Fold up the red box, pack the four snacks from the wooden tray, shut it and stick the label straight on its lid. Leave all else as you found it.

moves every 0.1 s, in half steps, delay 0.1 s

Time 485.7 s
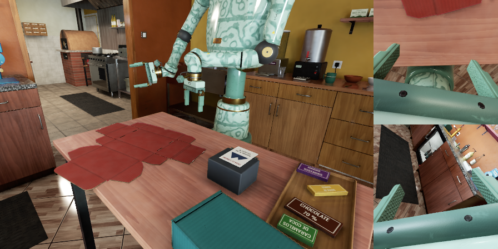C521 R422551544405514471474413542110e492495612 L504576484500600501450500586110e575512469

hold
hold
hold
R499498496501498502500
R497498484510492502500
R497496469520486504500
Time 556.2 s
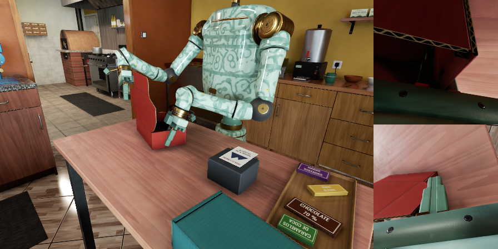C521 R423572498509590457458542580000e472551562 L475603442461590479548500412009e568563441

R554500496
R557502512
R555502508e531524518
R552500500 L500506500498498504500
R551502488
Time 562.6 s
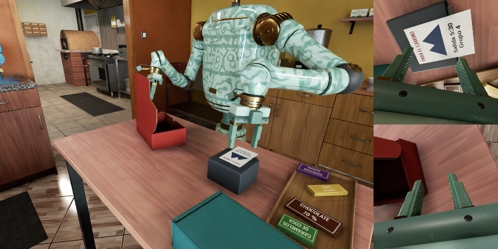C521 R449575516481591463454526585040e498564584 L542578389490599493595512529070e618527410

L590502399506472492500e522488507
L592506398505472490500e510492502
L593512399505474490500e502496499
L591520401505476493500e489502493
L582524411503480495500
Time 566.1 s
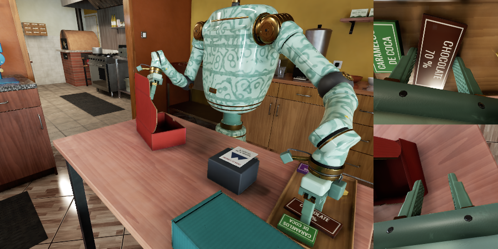C521 R449575516481591463454525585040e498564584 L577605351500600500578500562057e613534412

L502500499500500500497
hold
L500500500
L498482501
L498450504e519482497
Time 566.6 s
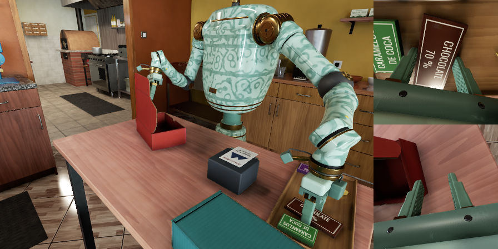C521 R449575516481591463454525585040e498564584 L577605351500600500578500562056e613534412

L491416511500496500500
L479392521500490500500
L457398542500480500500
L437424565500470500500
L420458582500460500500
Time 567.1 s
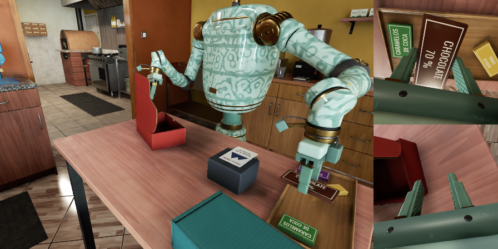C521 R449575516481591463454525585040e498564584 L571583356500600499572501570056e620524410

L412484591500456500500e487480482
L406498593501454502500e473490478
L406502594501454502500e462500477
L408502592501452502500e452516481
L406500593500452503500e441536490
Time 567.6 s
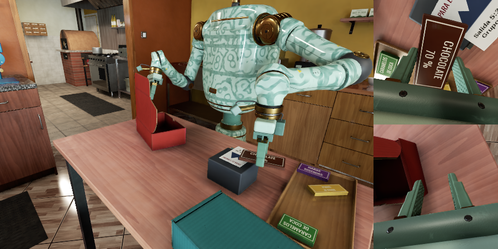C521 R449575516481591463455525585040e498565584 L548580379501600499540500592056e617519405

L405502592500454503500e429548495
L404502590500454503500e421552500
L404502590500454503500e413552503
L405500592498454501500e406546507
L406500591498454501500e400542512
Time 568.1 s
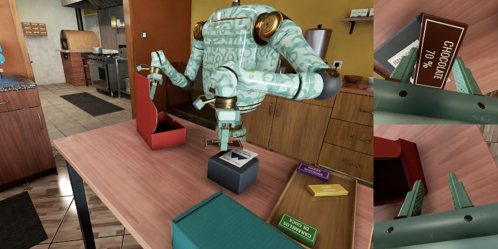C521 R449575516481591463454525585040e498564584 L523581403500600500499500600056e598531404

L406500591500454503500
L406502591500454503500
L406502591500456503500
L410502595501464502500e396522539
L416502598501474502500e401520548
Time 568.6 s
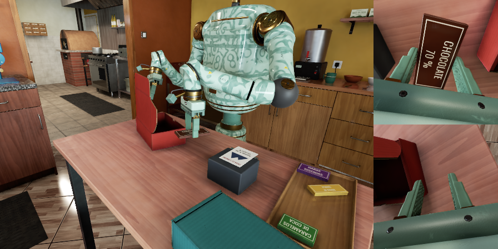C521 R449575516481591463454525585040e498564584 L498581426500600499461501592056e571539409

L423500603500486503500e405516552
L427500605500494503500e409510557
L429502608e411508566
L428500609e415504573
L428500609e417500582
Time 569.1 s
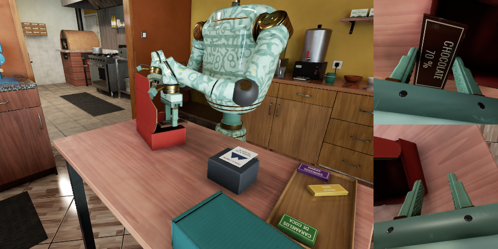C521 R449575516481591463454525585040e498564584 L478582454501600500453501588056e546542423

L428500609e422494588
L436502597e435490584
L448502581
L466500553
L485500523
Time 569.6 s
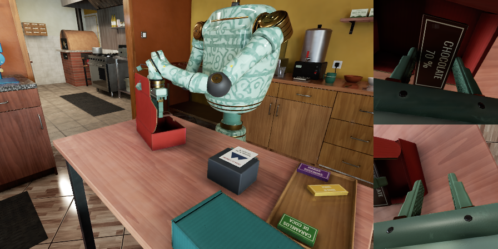C521 R449575516481591463454525585040e498564584 L462582479501600500453501588056e527540444

hold
hold
hold
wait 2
L503500500
hold
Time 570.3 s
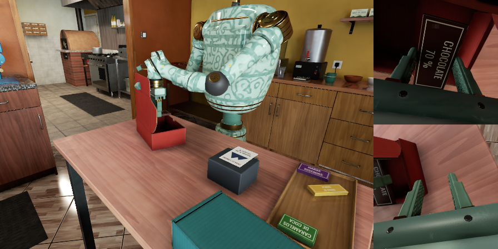C521 R449575516481591463454525585040e498564584 L461583480500600500453500588056e525540447

hold
L500504500
L493536501
L487572500
L489594499
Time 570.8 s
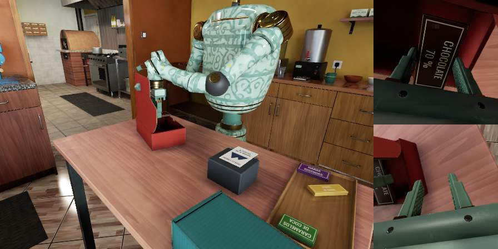C521 R449575516481591463454525585040e498564584 L461585480500600500453500588056e525540447

L496594498
L500572500500502503500
L500544500500502503511
L500518500
hold
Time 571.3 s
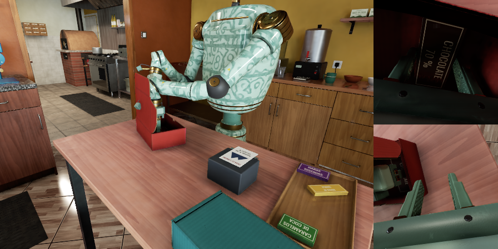C521 R449575516481591463454525585040e498564584 L459605480500600500454500589068e527544453

hold
hold
hold
L503472500
L504436499
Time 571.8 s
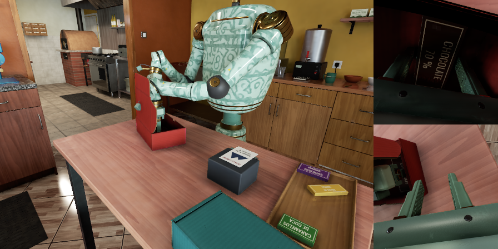C521 R449575516481591463454525585040e498564584 L460605480500600500454500589067e527544453

L507398496
L515386484
L539416451
L562458413
L579488393
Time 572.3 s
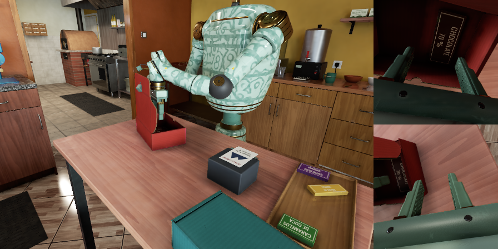C521 R449575517481591463454526585040e498564584 L465583474499600500454499589067e529542444

L581496389
L581500389
L582500390500500497460e591498425
L586500395500504497460e597496435
L595498402500510497467e604492440
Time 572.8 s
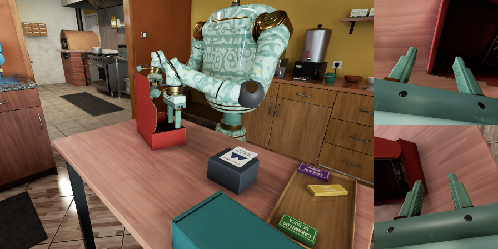C521 R449575516481591463454526585040e498564584 L485583445499600500454499589044e550543421

L608496420500520497500e615486446
L620496437500530497500e624482454
L629496450500536497500e630474465
L631496456500540497500e636464471
L631496456500542497500e639448478
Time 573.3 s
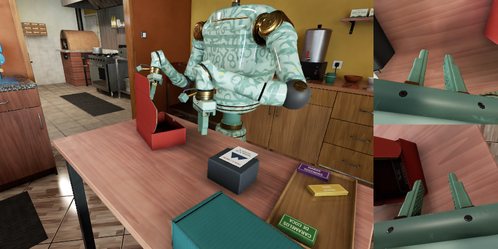C521 R449575516481591463454526585040e498565584 L514582427499600500475499597026e580540408

L630496458500540497500e639428484
L624496460500538497500e627406486
L616496464500536497500e605364476
L602496468503530497500e567322464
L584496475503526497500e510290460
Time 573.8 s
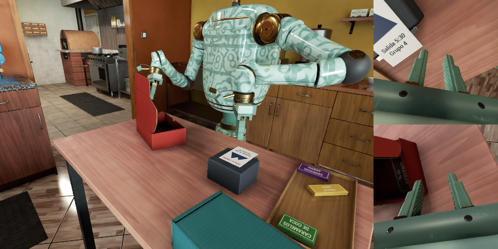C521 R449575516481591463454526585040e498564584 L546581417500600500509500600026e614518403

L572496480502524499500e463294469
L573496477502522499500e457328490
L592494472503526500500
L613494463503532500500
L625494459503534500500
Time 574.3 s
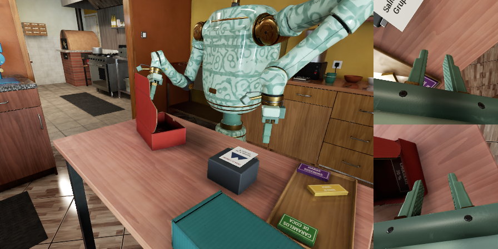C521 R449575516481591463455526585040e498565584 L567581409500600500533500594026e610472398

L627498457503534500500e480428523
L627504457501532502500e479456513
L624508460501530502500
L608510466500526500500
L584508472502520499500
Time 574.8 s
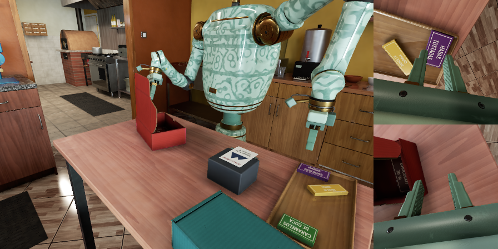C521 R449575516481591463454525585040e498564584 L599582398499600500560500580026e605455403

L549506484502510499500
L519502494500504500500
hold
hold
hold
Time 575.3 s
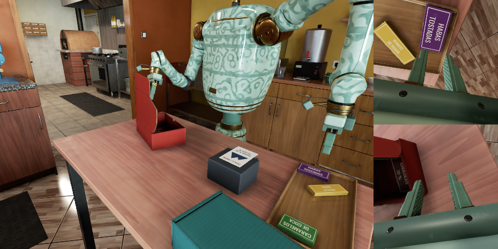C521 R449575516481591463454525585040e498565584 L608583395500600500565500576026e604456402

hold
hold
L497500500
hold
hold
hold
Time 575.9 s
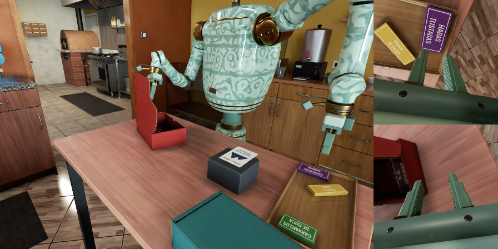C521 R449575516481591463454525585040e498565584 L608583395500600500565500576026e604456402

L492532507
L482566510500502500500
L478586511500504500500
L482580507
L490558506
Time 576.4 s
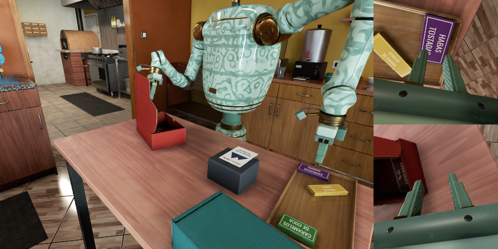C521 R449575516481591463454525585040e498565584 L605595397500600500566500575026e612467400

L497532503
L500512500
hold
hold
hold
hold
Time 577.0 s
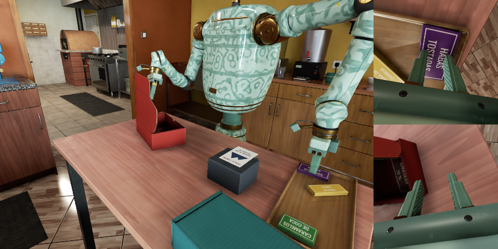C521 R449575516481591463454525585040e498564584 L604603397500600500566500575026e615476400

L503500500
L503498500
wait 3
L500502500
L500504500
hold
hold
L499504498
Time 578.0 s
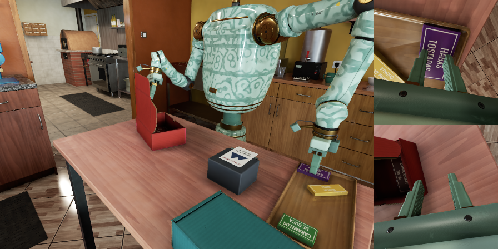C521 R449575516481591463454525585040e498564584 L604603397500600500566500575026e615476400

L497502497
L495502494
L492504491
L491504489
L491502489
